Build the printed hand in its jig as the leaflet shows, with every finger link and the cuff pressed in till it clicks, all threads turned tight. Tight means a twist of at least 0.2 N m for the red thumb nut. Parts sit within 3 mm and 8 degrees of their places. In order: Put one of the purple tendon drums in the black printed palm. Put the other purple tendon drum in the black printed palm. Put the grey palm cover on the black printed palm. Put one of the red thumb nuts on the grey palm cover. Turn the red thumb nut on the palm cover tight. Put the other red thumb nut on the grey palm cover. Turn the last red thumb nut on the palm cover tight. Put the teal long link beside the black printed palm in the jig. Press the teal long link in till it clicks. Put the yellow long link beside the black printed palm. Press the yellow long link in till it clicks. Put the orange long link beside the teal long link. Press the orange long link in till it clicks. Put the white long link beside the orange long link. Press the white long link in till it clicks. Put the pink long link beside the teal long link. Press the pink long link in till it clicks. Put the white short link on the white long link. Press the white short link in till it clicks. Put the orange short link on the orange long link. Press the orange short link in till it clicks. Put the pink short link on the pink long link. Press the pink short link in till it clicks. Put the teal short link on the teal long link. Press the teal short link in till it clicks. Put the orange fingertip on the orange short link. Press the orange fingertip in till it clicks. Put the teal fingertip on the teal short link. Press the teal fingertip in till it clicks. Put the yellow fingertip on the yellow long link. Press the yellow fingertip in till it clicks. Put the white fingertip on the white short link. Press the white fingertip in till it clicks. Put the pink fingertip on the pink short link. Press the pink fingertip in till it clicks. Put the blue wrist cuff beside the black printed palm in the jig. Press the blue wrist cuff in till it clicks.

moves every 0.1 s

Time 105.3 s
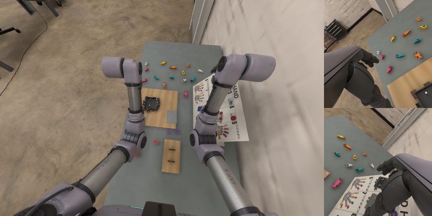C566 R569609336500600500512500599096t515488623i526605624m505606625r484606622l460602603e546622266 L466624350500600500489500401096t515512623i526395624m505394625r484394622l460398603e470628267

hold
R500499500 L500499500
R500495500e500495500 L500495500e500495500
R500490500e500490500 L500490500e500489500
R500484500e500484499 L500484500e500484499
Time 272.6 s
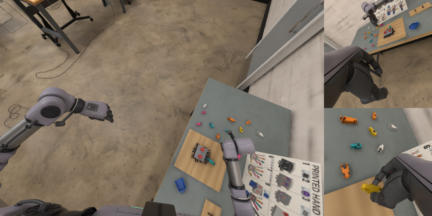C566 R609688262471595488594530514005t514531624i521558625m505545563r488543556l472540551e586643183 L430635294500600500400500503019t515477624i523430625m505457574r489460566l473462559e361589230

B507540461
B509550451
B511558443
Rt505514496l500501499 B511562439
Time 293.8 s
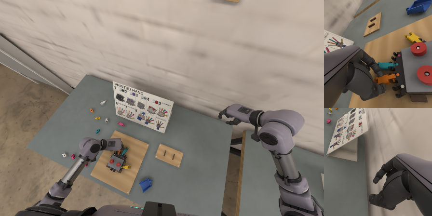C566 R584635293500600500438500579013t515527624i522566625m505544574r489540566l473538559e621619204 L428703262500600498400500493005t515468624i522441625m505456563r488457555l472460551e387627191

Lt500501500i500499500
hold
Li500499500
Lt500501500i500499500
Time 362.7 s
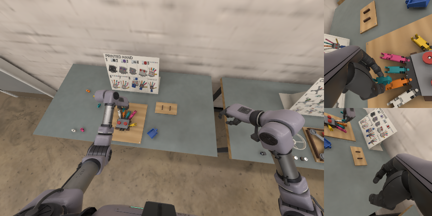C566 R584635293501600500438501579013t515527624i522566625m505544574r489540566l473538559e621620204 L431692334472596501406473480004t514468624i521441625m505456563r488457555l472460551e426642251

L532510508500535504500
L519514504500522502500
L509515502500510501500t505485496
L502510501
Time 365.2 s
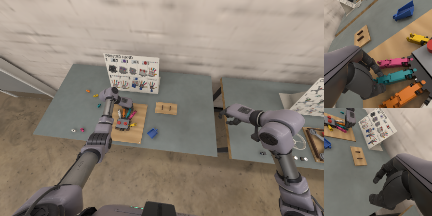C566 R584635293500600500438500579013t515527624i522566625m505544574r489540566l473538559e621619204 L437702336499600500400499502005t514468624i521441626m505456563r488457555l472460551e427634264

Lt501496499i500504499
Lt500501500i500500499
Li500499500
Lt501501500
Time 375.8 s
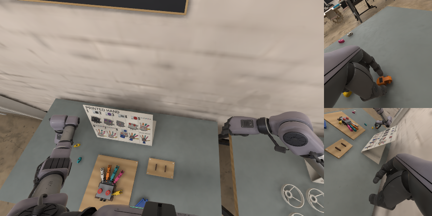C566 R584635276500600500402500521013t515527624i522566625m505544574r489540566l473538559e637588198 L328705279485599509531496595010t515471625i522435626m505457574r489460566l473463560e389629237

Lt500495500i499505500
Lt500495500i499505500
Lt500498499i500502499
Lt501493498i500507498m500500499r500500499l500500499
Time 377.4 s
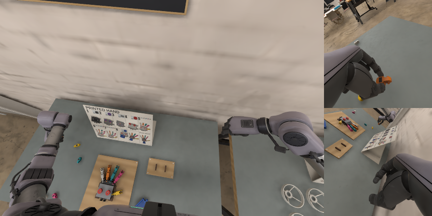C566 R584635276500600500402500521013t515527624i522566625m505544574r489540566l473538559e637588198 L328688279485598509531496595003t514466624i522440625m505457564r488458557l473462553e379622228

B499500501
B492501511
Lm500499499l500499499 B480503528
B467504545
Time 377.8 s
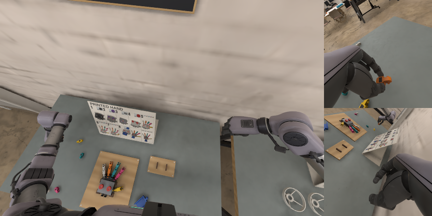C566 R584635276500600500402500521013t515527624i522566625m505544574r489540566l473538559e637588197 L328689280485598509531496595004t514466624i522440625m505455562r488458556l472461551e380622232

B459504556
B459504557
B465504549
B476503532
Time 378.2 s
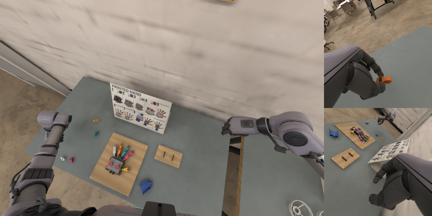C566 R584635276500600500402500521013t515527624i522566625m505544574r489540566l473538559e637588198 L328688279485598509531496595004t514466624i522440625m505455562r488458556l472460551e380622231

B490501514
hold
L502500503
hold
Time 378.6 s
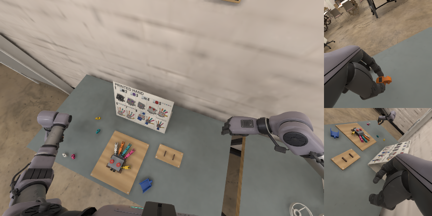C566 R584635276500600500402500521013t515527624i522566625m505544574r489540566l473538559e637588198 L328688280485598509531496595004t514466624i522440625m505455562r488458556l472460551e379622228

hold
hold
L501500501500502500500
L508500501501510500500
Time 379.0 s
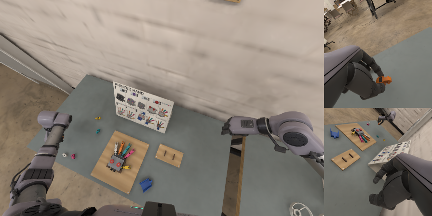C566 R584635276500600500402500521013t515527624i522566625m505544574r489540566l473538559e637588198 L328688280485598509534496594004t514466624i522440625m505455562r488458556l472460551e379622227

L517500502501520499500
L528501503501534498500
L535501505502544497500
L540502505502548496500t505487496i499515494
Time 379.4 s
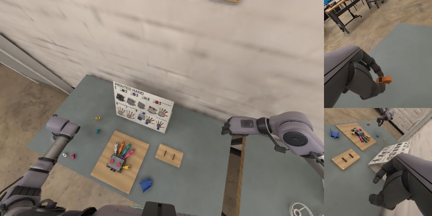C566 R584635276500600500402500521013t515527624i522566625m505544574r489540566l473538559e637588198 L341689281495598517576493564004t514466624i522440625m505455562r488458556l472460551e375618213

L540502506502549496500
L540501508501550496500
L541501508500550496500
L540501508499549495500
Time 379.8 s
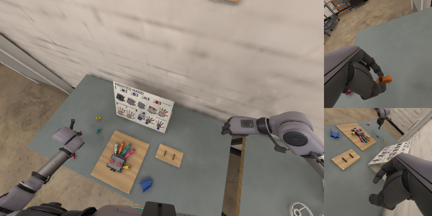C566 R584635276500600500402500521013t515527624i522566625m505544574r489540566l473538559e637588198 L359689284512598514599488499005t516467624i522440625m505455562r488458556l472460551e370610201

L541501509499551495500
L541501508499551496500
L542502507498551496500
L541502506498550497500
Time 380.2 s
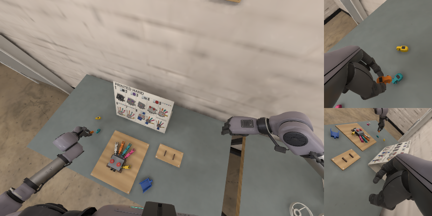C566 R584635276500600500402500521013t515527624i522566625m505544574r489540566l473538559e637588198 L377690286522598497572482433005t516467624i522440625m505455562r488458556l472460551e366602199

L541501504498551498500
L540501500497549498500
L542501498496551499500t502486496i499514495
L541501497497549500500
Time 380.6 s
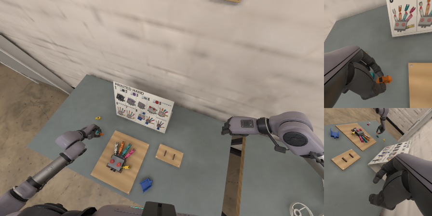C566 R584635276500600500402500521013t515527624i522566625m505544574r489540566l473538559e637588198 L394690285514597479511477403005t515467624i522440625m505455562r488458556l472460551e367604199

L542501495497550500500
L543501494496551500500
L543501493496550501500
L544501492497551502500
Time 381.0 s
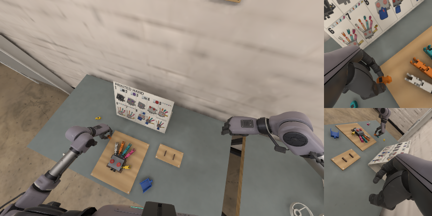C566 R584635276500600500402500521013t515527624i522566625m505544574r489540566l473538559e637588198 L410691281493596471445472421005t515467624i522440625m505455562r488458556l472460551e376619200

L545501491498551502500
L543501492498550502500
L542502492498550503500
L538506492498543503500
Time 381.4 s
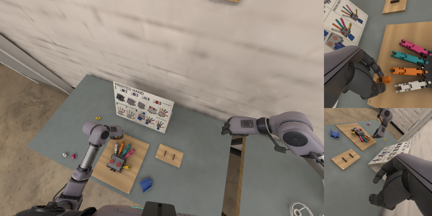C566 R584635276500600500402500521013t515527624i522566625m505544574r489540566l473538559e637588198 L425691278474595481410469468005t515467624i522440625m505455562r488458556l472460551e403641203

L531511493499535503500
L518514496499522502500
L509514498499511501500
L502509500
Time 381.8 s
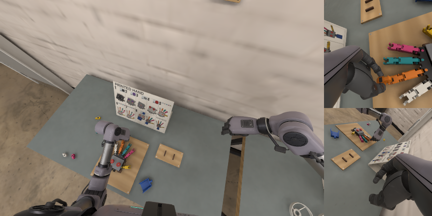C566 R584635276500600500402500521013t515527624i522566625m505544574r489540566l473538559e637588198 L433697276466594491406466502005t515467624i522440625m505455562r488458556l472460551e425649205

hold
hold
hold
L500503500500498499500
L499505500500497499500
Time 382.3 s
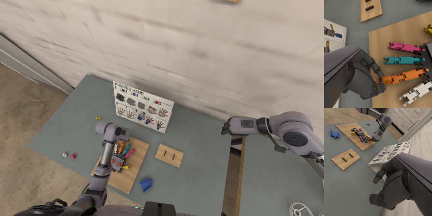C566 R584635276500600500402500521013t515527624i522566625m505544574r489540566l473538559e637588198 L433698276467594490406467500005t515467624i522440625m505455562r488458556l472460551e425649205

L498505500
L500503500500499499500
hold
L501501499500500497500
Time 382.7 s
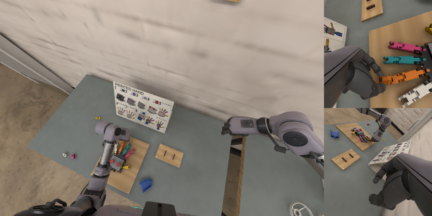C566 R584635276500600500402500521013t515527624i522566625m505544574r489540566l473538559e637588198 L433699276468594490405468499005t515467624i522440625m505455562r488458556l472460551e424649205

L500502500498500491500
L496503501496500485500
L494504502495500483500
L495505501496500484500
